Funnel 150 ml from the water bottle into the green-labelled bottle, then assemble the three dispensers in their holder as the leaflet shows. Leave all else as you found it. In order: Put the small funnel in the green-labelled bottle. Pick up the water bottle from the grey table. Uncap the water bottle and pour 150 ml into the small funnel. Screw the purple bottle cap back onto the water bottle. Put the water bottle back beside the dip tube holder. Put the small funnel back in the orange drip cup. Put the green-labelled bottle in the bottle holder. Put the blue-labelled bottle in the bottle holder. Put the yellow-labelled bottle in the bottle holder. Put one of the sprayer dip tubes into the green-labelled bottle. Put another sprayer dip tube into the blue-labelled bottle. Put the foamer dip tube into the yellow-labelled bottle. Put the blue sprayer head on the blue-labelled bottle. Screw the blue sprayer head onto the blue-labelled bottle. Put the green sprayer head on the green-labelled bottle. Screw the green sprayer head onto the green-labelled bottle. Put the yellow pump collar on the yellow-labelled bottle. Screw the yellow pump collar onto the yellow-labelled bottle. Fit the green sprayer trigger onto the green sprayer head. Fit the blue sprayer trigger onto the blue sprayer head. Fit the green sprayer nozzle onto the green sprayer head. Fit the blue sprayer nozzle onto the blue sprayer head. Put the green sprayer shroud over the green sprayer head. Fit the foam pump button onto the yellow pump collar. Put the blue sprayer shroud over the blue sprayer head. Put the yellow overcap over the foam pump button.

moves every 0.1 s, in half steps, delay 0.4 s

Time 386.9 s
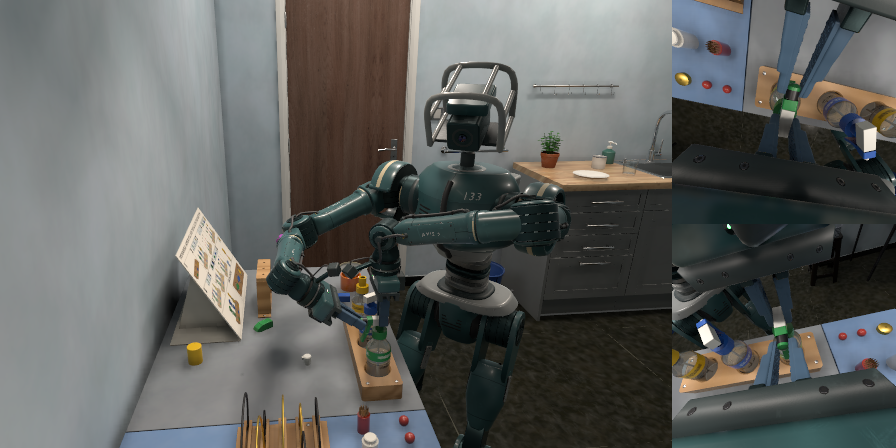C519 R514646494580559510512500401014e473615563 L526645494500600499489501599014e593573464

R476484496
R453468498503502499500
R435462512520520506500
R423462533540542512506
R415468556548552515500
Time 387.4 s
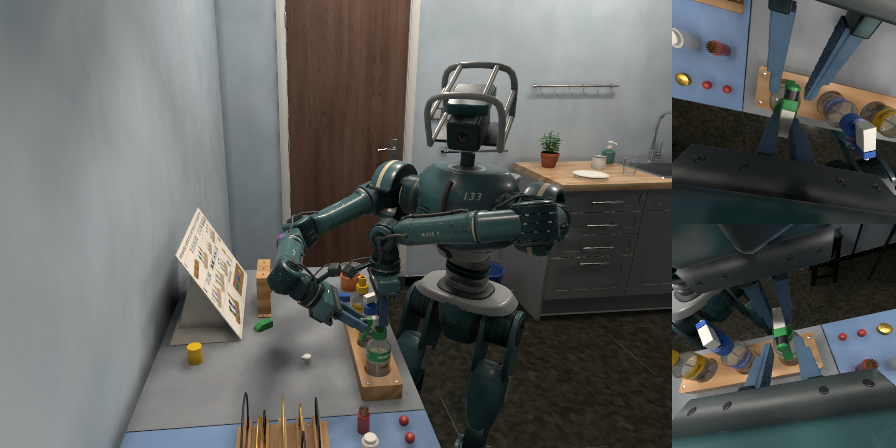C519 R514646494580559510512500401030e474615563 L526645494500600499489501599014e592573464

R410474574551554514500 L499500502502494501500e502494501
R409480586550556512500 L501500503502466501500e501488503
R412484593547556509500 L501500506502434501500
R415486595546558507500 L499500504502418501500
R420490598546558507500 L498500503502416501500e497484508
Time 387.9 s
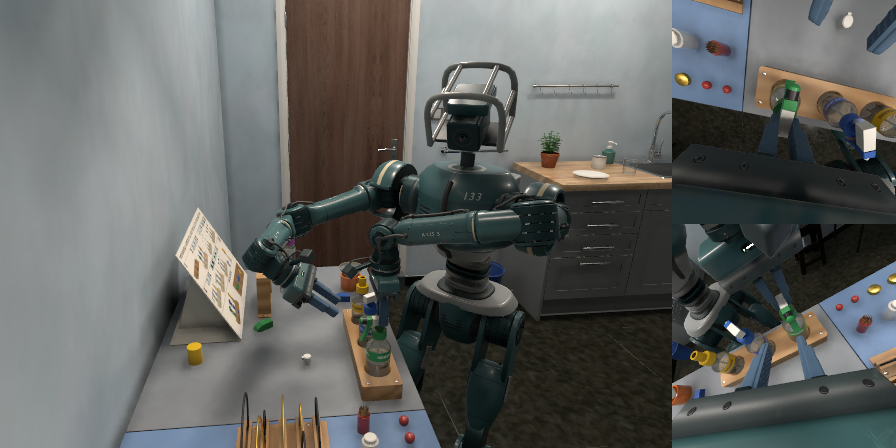C519 R497637500578563504486524404036e468608571 L526645494500600500489500599014e592573464

R423494602545560504500 L498500503502416501500
R426494604544560503500 L498500503502416501500
R430498605544560503500 L498500503503416499500e496484509
R435500606542562502500 L497500501501416498500
R438502608540564498500 L497500501500416500500
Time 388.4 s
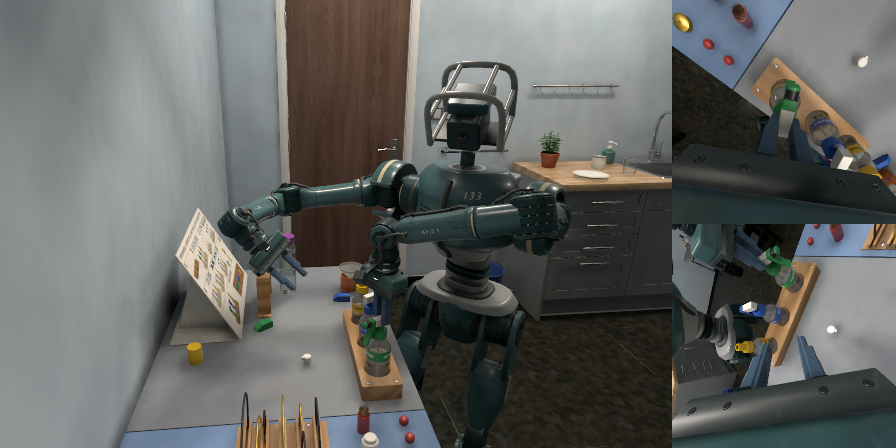C519 R474633524571570493440556443036e461601598 L526645495500600500438500579014e592569466

R440504609538564497500 L497500501500422500500
R444508609537564495500 L497500501502452501500e497488508
R449512613538564494500 L498500499502482501517
R455514614536566493500
R461516613533566491500 L500496500
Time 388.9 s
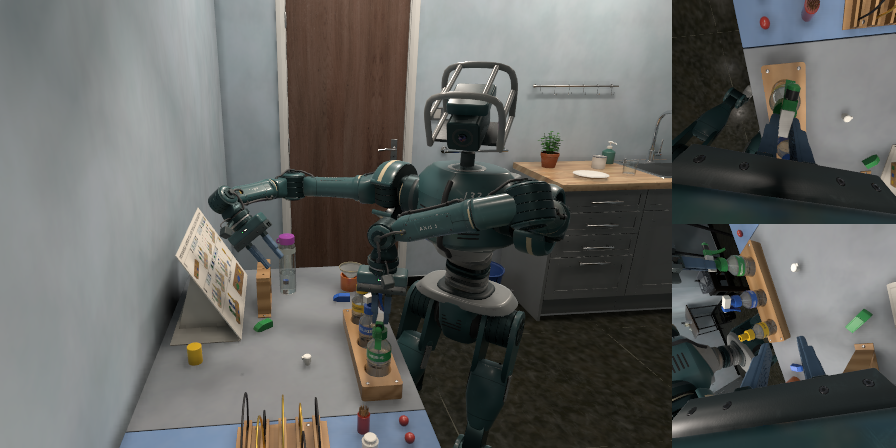C519 R456633553563575482425565509036e464597624 L525645496500600499401500512014e591565469

R465520614531566489500 L500478500
R470526614530566487500 L500458500
R479530615529568486500 L500446500
R486534615526568486500e547492553 L500448500
R497540613525568483500e549494549 L500468500
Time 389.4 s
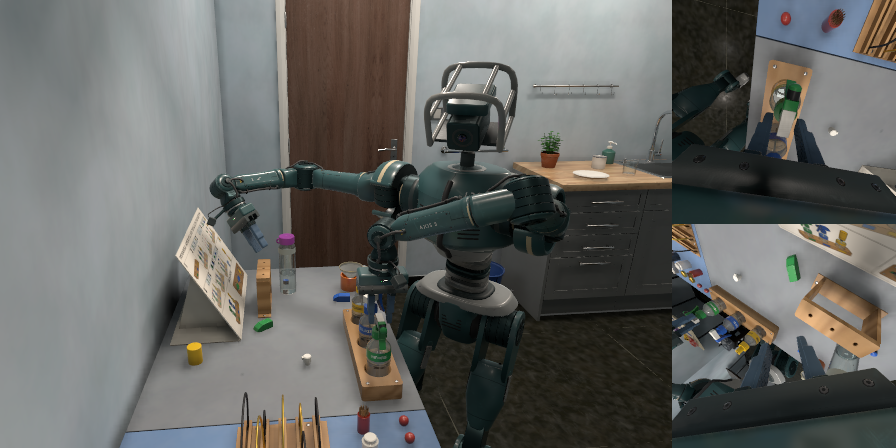C519 R443636583554580471454556569036e474594643 L525645496499600500400499490031e590564469

R505546609524568482500e548492544 L500490500
R515554604522568481500e552486542
R527562600520568480500e551488539
R542572585519568479500
R551582568517568478500
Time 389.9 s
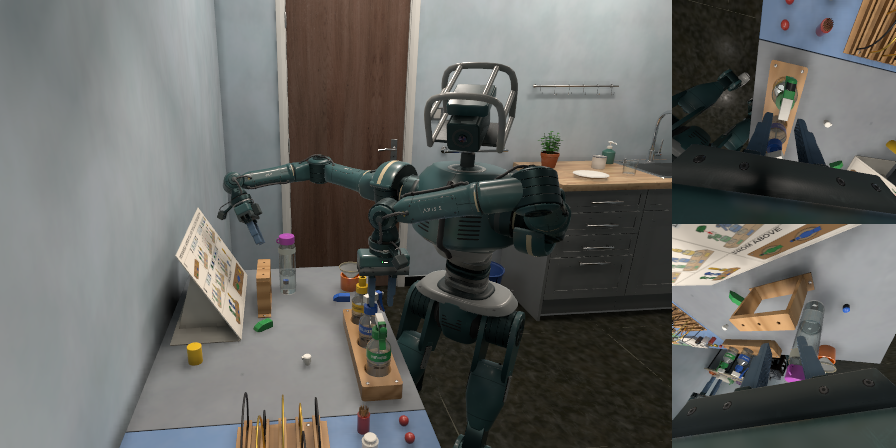C519 R439644614543581461513537592036e486592657 L525633496499600500400499491031e593559470

R554586538514562478500
R548582510511552481500e526502515
R535572487507536486500e510510507
R523558477506520492500e500508500
R512532482502508497500e498504499
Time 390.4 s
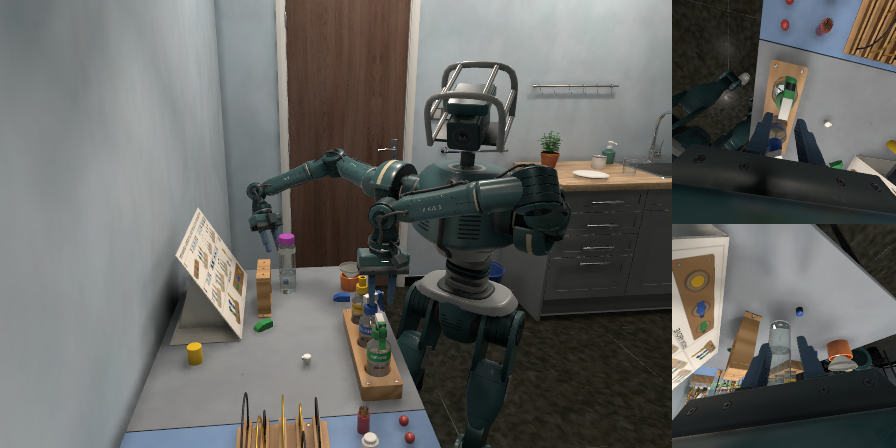C519 R448662638531582452572512568036e499588667 L525633496499600500400499491031e593559470

hold
R500500500
L500500500
hold
R503498495
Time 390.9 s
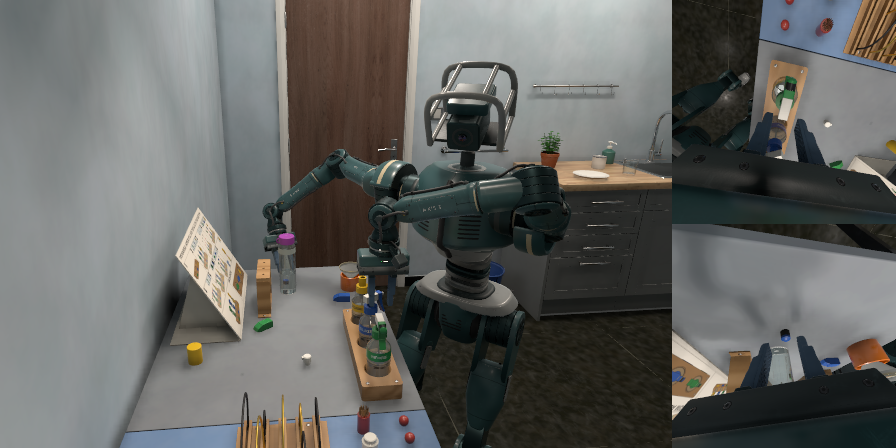C519 R456679636526582449590499544036e502590669 L525633496499600500400499491031e593559470

R507498490501500503500
R508502491
R506508494500500500492
R505518489
R507528483
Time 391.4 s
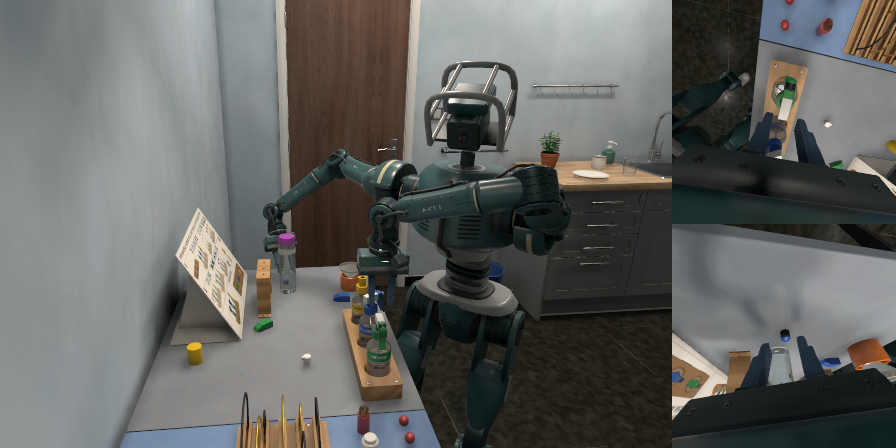C519 R457679636526582449590500545036e502589669 L525633496499600500400499491031e593559470

R509526482
R506520487
R503510492
hold
R500500500
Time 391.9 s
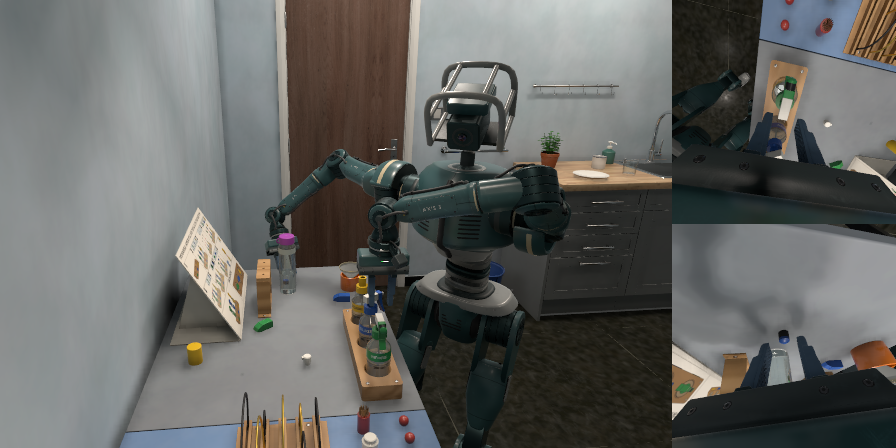C519 R458682633525582449590500545036e502590669 L525633496499600500400499491031e593559470

R500500500500500500472
hold
R500500500
hold
hold
